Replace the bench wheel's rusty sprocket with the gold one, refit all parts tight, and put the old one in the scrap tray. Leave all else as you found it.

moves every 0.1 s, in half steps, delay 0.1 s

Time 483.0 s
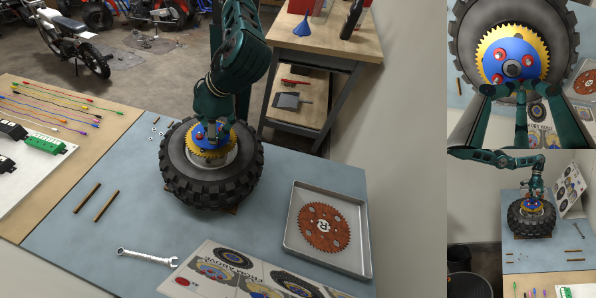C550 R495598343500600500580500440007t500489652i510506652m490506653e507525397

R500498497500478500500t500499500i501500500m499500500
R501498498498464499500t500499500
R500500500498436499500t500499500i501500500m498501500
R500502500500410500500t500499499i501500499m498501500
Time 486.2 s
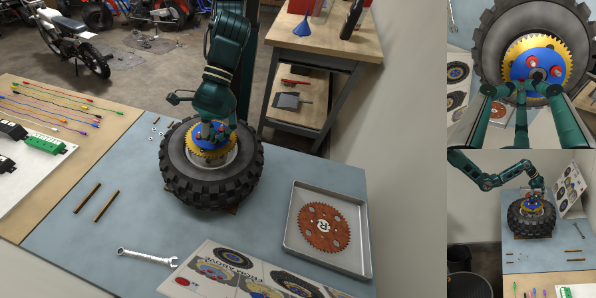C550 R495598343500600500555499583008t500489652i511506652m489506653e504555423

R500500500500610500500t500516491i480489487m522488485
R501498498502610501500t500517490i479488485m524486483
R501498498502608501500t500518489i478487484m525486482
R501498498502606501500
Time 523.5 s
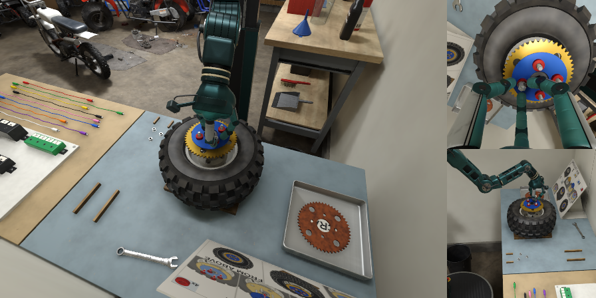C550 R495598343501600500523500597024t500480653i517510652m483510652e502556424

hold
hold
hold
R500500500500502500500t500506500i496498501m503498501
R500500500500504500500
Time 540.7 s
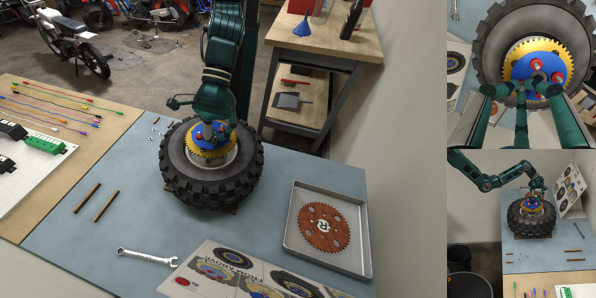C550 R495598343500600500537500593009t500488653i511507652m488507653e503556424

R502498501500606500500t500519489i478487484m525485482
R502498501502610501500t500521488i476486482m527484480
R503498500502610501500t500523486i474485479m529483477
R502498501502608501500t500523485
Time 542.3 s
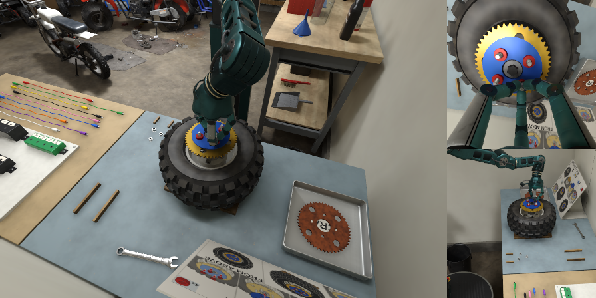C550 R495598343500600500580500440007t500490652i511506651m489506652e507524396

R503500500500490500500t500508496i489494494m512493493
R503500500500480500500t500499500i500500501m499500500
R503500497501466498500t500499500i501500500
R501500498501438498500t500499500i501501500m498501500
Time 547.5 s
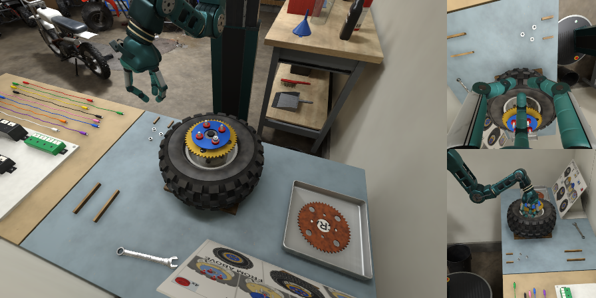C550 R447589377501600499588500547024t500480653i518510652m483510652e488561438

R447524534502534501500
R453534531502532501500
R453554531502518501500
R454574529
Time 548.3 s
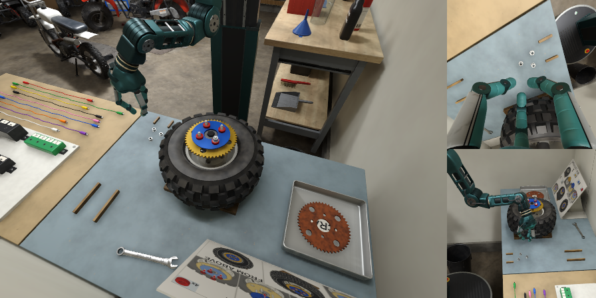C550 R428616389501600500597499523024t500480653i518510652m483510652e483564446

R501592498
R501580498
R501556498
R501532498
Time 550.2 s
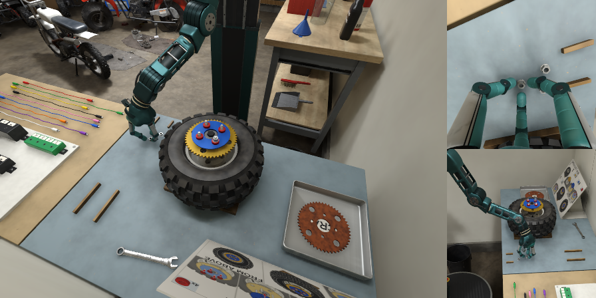C550 R428648389500600500593500537024t500480653i518510652m483510652e480561443

R500506500
hold
hold
Rt500503500i498499500m502499500
Rt500506500i496498500m504498500
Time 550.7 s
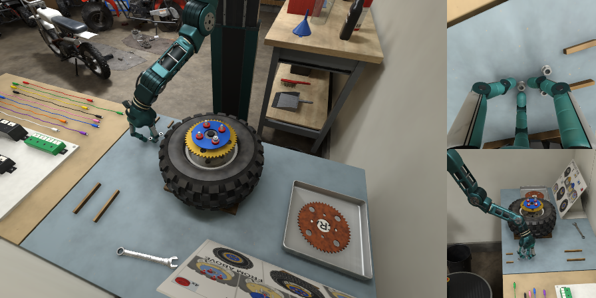C550 R428649389500600500593500537024t500480653i518510652m483510652e480561442

Ri496498500m504498500
Rt500506500i496498500m504497500
Rt500506500i496497500m504497500
Rt500506500i496497500m504497500
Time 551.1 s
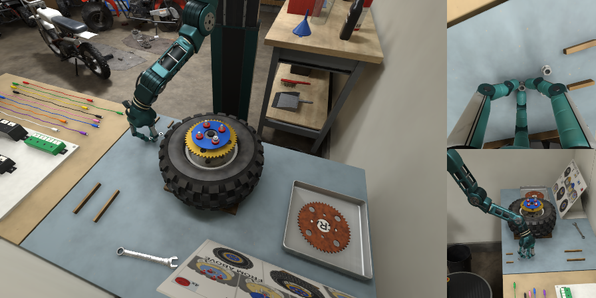C550 R428649389500600500593500537013t500487653i514508653m487507653e480561442

Rt500501499i499499499m501499499
Rt500504497i495497496m506497496
Rt500507495i491495494m510494494
Rt500509495i489494494m511494494
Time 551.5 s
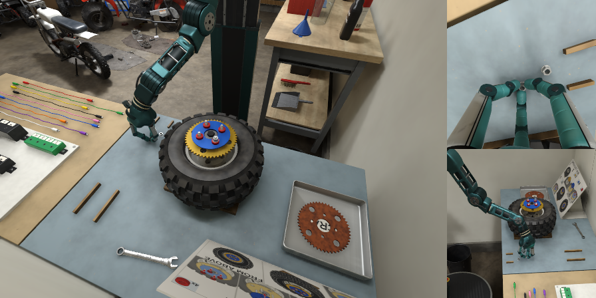C550 R428649389500600500593500537009t500489652i512507652m489507652e480561442

hold
hold
R500486500
R500468500
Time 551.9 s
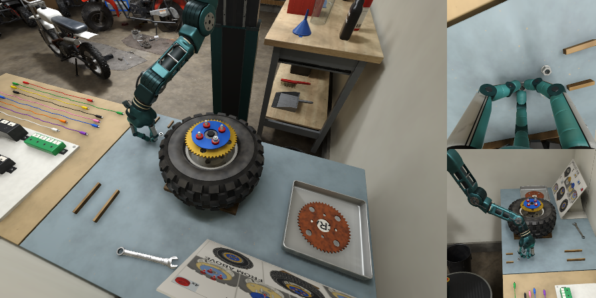C550 R428649389500600500593500537008t500489652i512507652m489506652e480561442

R500452500
R500438500
R500418500
R500406500
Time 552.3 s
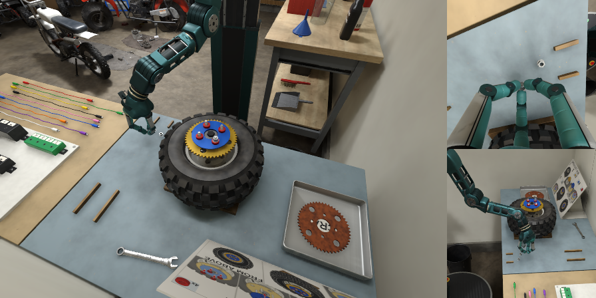C550 R428637389500600500593500537008t500489652i512507652m489506652e483563446

R500400500
R500398500
R504398495
R512400489
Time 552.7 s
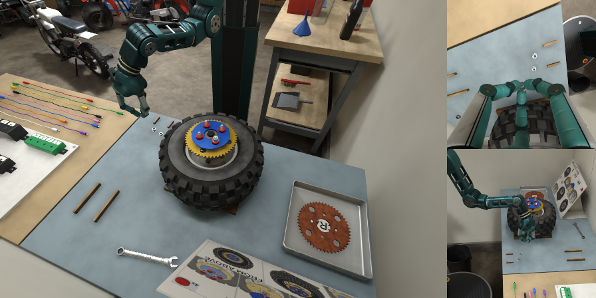C550 R428614389499600499593501537008t500489652i512507652m489506652e484565448

R525406480
R539416470501496498500
R547434464501484498500
R551454462501472498500
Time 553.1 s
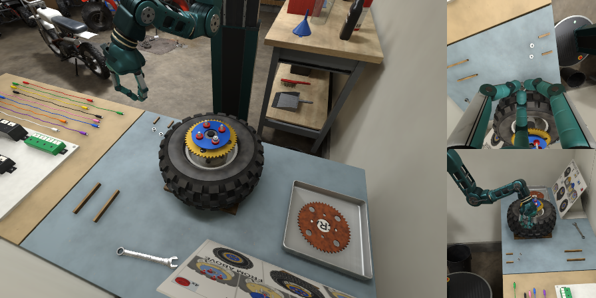C550 R435595384500600499592501540008t500489652i512507652m489506652e484563443

R556470456500466500500
R563478451500464500500
R572488446501466498500
R579496441500466500500
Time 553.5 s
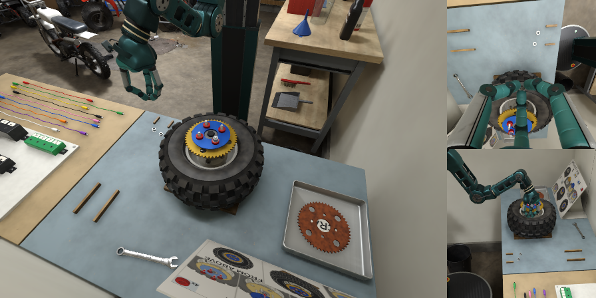C550 R448588374500600500579500562008t500489652i512507652m489506652e486561439

R580500440498466499500
R583502439498466499500
R583502439500466500500
R580502440500466500500
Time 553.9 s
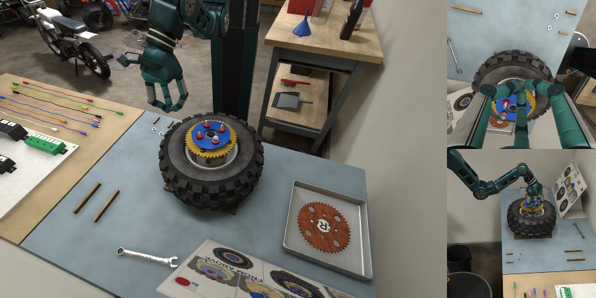C550 R466588360499600500560500580008t500489652i512507652m489506652e492559433

R572502446498470499500
R563500454498474499500
R546500468498482499500
R527500481498490499500
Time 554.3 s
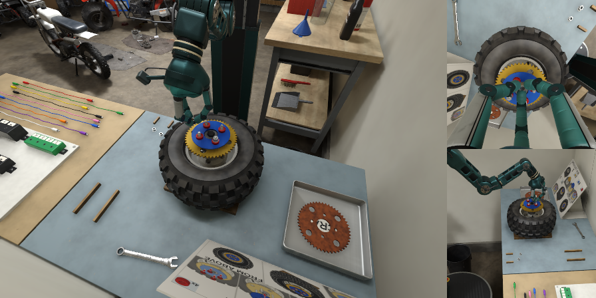C550 R481589349499600500541500591008t500489652i512507652m489506652e497556426

R513500490498494499500
R505500497
R501500498t500508497m511494494
hold
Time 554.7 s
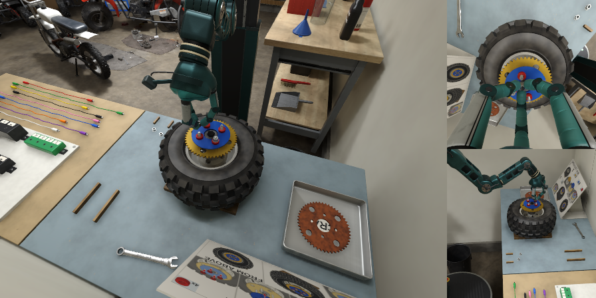C550 R484589347500600500538500593008t500489652i512507652m489506652e498555425

hold
hold
hold
R500512500500496500500
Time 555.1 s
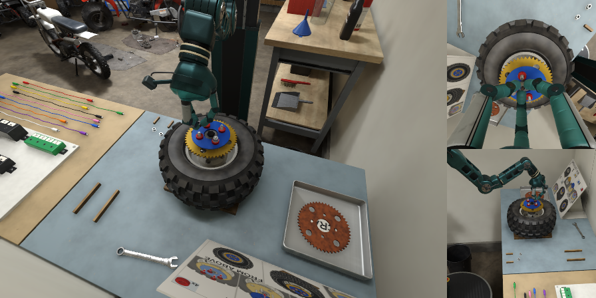C550 R484589347500600500538500593008t500489653i512507652m489506652e498555425

R498524499500492500500
R498526499500494500500
R501522498
R500516500500508500500
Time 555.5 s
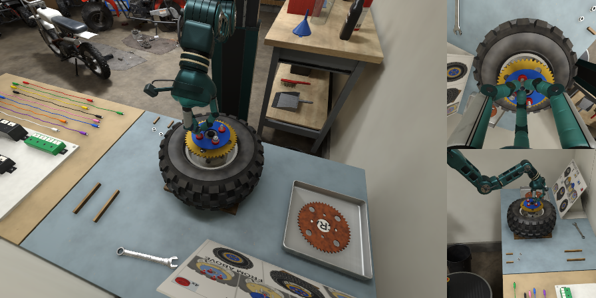C550 R484593347500600500534500594008t500489653i512507652m489506652e498556426

R500514500500518500500
R500512500500524500500
R500508500500524500500
R500506500500516500500
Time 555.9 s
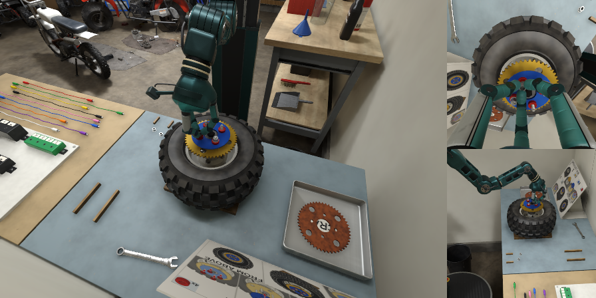C550 R484596347500600500547500588008t500489653i512507652m489506652e499556426

R500502500500508500500
R500500500500504500500
hold
hold
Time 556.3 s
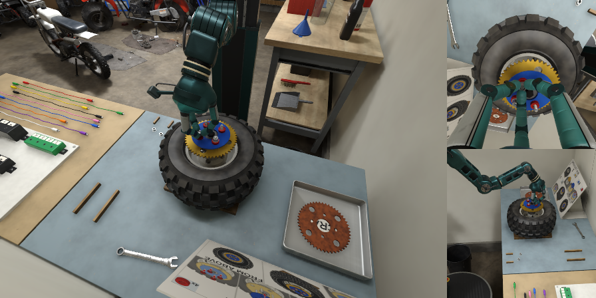C550 R484597347500600500552500585008t500489652i512507652m489506652e499556426

R500500500500506500500
R500500500500514500500
R500500500500524500500
R500500500500536500500
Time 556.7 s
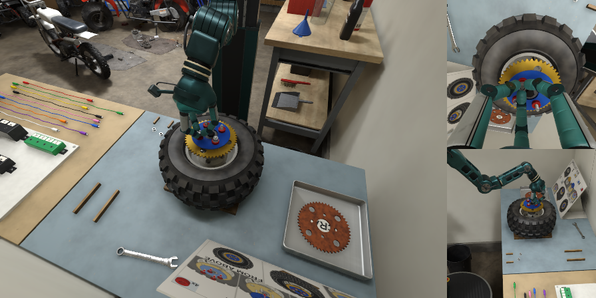C550 R484597347500600500558500581008t500489652i512507652m489506652e500555425

R500500500502558501500
R503502500502580501500
R503500500500590500500
R501500498500592500500
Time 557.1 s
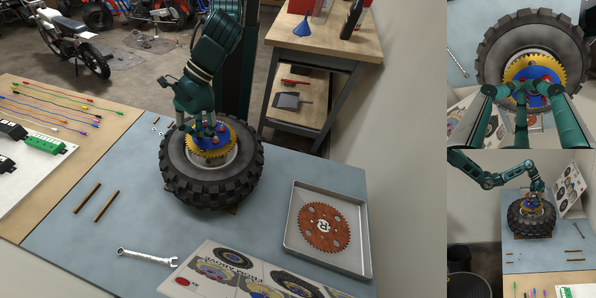C550 R484597347500600500590500544008t500489653i512507652m489506652e502552421

R501500498500592500500
R503500500500592500500
R503500497501592498500
R503500497501588498500
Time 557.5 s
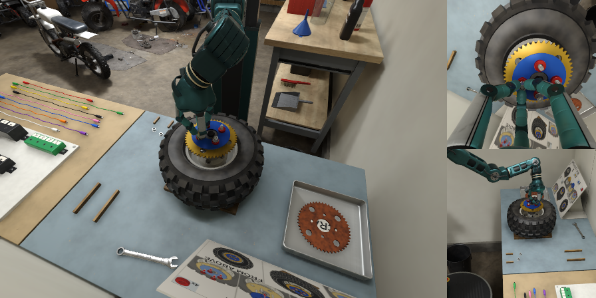C550 R484597347500600499597500475008t500489653i512507652m489506652e503542410

R503500497500568500500
R503500497500548500500
R503500497501528498500t500509495i490494495m510495494
R503500497500514497500
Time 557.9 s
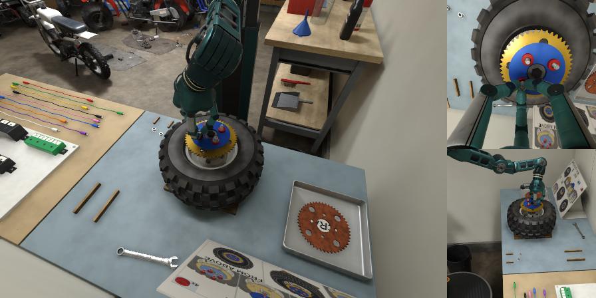C550 R484597347499600500575501434008t500489653i512507652m489506652e501529401

hold
hold
R503500497500496497500t500507496i493496496m508496496
R501500498500490497500t500502499i498499499m503499499
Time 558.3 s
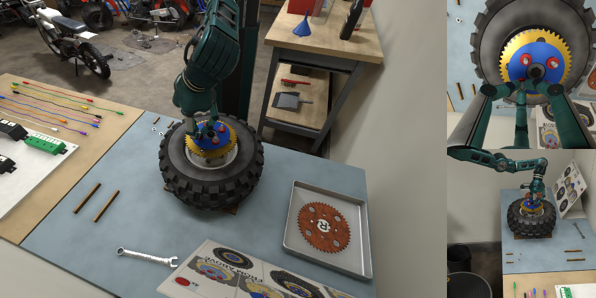C550 R484597347499600500573501431008t500489652i512507652m489506652e500527400

R501500498498478499500t500499500i501500500m499500500
R501500498500464500500t500499500i501501500
R501502498500434500500t500498500i501501500m498501500
R503502500500406500500t500498500i502501500m498501500
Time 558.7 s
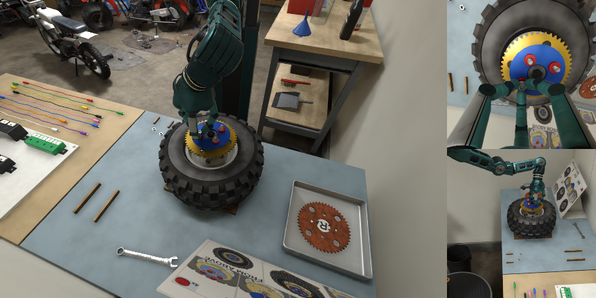C550 R484597347500600500586500449012t500486653i514508652m488507652e501532403

R502502501500394500500t500494499i505503500m495503500
R502500501500394500500t500493499
R499500502500394500500t500495499i502501500
R499502502500392500500t500499500
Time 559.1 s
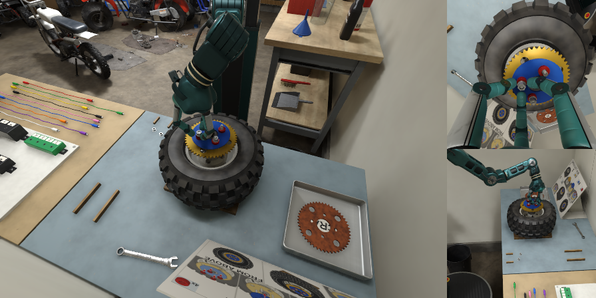C550 R484597347500600500597500526023t500480652i518510652m484509652e503547415

R499502502498392499500
R499500502498398499500
R499500502499422502500
R499500502499450502500
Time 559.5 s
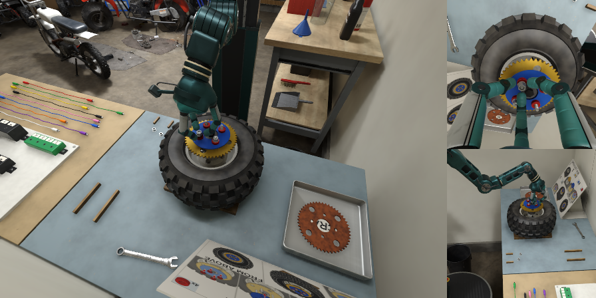C550 R484597347500600500550500586024t500480652i518510652m483510652e500555425

R500500500498472499500
R500502500500486497500
hold
hold
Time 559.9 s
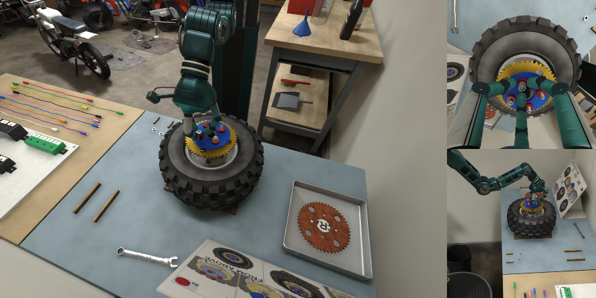C550 R484597347500600500533500595023t500480652i518510652m483510652e498557427

hold
R500500500500502500500t500504500i496498500m503498500
R500500500502504501500
R500500500502504501500t500504500i496498500m503498500
R500500500500504500500t500504500i496498500m504498500
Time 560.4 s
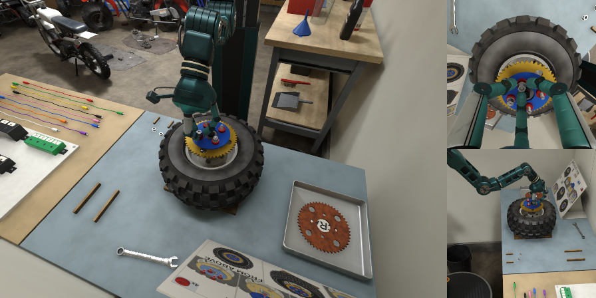C550 R484597347500600500534500594018t500483652i515509652m485509652e498556427

R500500500500504500500t500504500i496498500
R499500502500506500500t500504500i496498500m504498500
R500500500500514500500t500504500i499500500m499500500
R500500500500526500500t500504498i494497497m506497497
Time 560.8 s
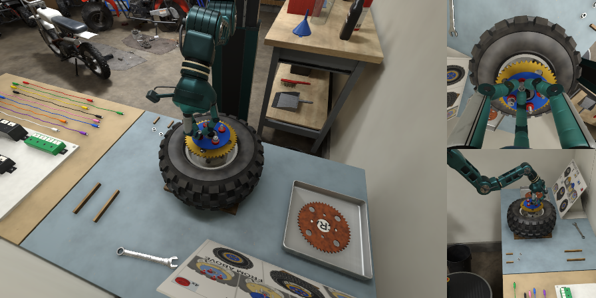C550 R484597347500600500537500593011t500487653i512507653m487507653e498556427

R500500500500558500500t500511494i485492491m515491491
R500500500500592500500t500517490i477487484m523487484
R500500500500606500500t500518489i477487483m524486483
R500500500500608500500i478487484m523487484
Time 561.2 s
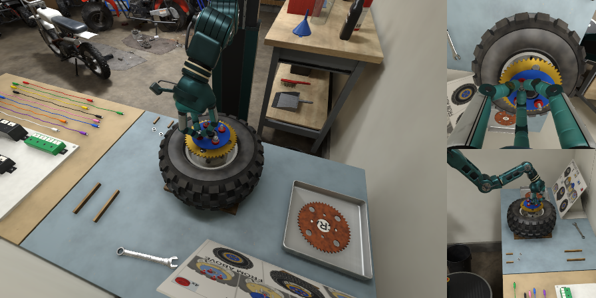C550 R484597347501600500573499568008t500489652i510506652m489506652e501554424

R501498498502610501500
R501498498502610501500t500516490
R500498497500608500500
R500498497500604500500
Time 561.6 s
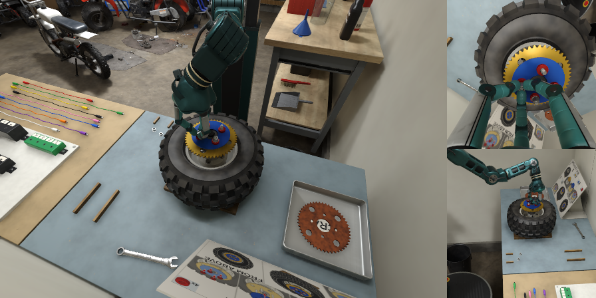C550 R484597347500600500600500492007t500489651i510506652m489506652e503544412

R500496497500580500500
R500496497500550500500
R498498499500528500500
R498498499498514499500
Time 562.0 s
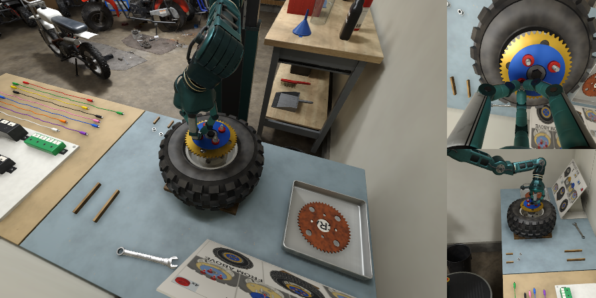C550 R484597347499600500577501437007t500489651i510506652m489506652e501530402

R498496499500506497500
hold
hold
R498498499500496500500t500513493i483490489m517490489
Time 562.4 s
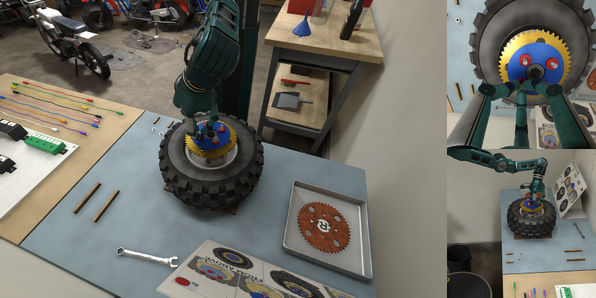C550 R484597347500600500573500432007t500489651i510506652m489506652e500527400

R500498497500490500500t500504498i494497497m506497497
R500498497498478499500t500499500i501500500m499500500
R500498497498464499500t500499500m499501500
R500500500500434500500t500499500i501500500m498501500
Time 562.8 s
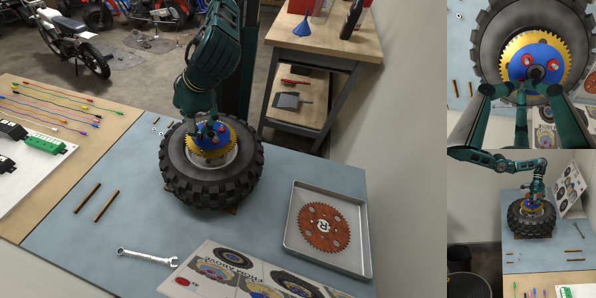C550 R484597347500600500579500438010t500487652i512507652m489506652e501529401

R500502500500406500500t500498499i501500499m498501500
R502502501499396502500t500496499i503502499m496502500
R500502503499394502500t500494500i504502499m496502500
R499500502500394500500t500496501
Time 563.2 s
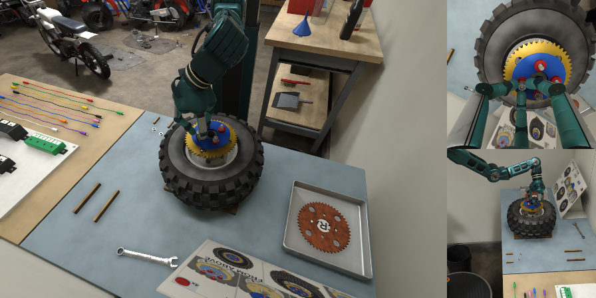C550 R484597347500600500600500496016t500484651i515508652m487508652e503544412

R499500502500394500500m498501501
R499502502500394500500
R499502502500398500500
R500500500498422499500m499500500
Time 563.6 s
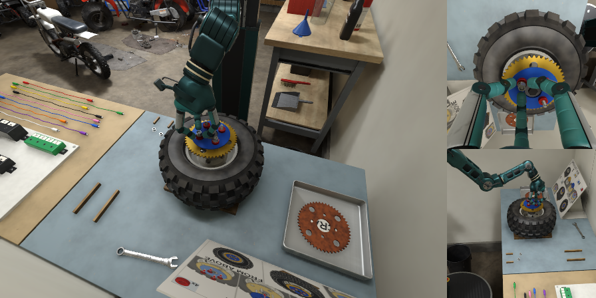C550 R484597347500600501571500570023t500480652i518510652m483510652e501554423

R499500502498450499500i500500501
R499500502500472500500
R500502500500486500500
hold
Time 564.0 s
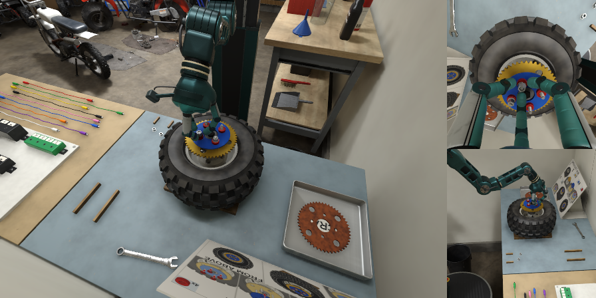C550 R484597347500600500535500594024t500480652i518510653m483510652e498556427

hold
R499500502500500500500
hold
Rt500502500i497498500m502499500
R500498500500502500500t500504500i495497500m504498500
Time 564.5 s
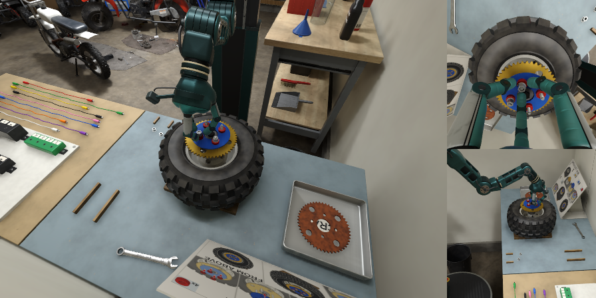C550 R484597347500600500533500595024t500480652i518510653m483510652e498557427

R500500500500504500500t500504500m504498500
R501500498500504500500t500504500i495497499m504497500
R502500501500504500500t500504500i495497499m505497500
R500500500500504500500t500504500i495497500m501500500
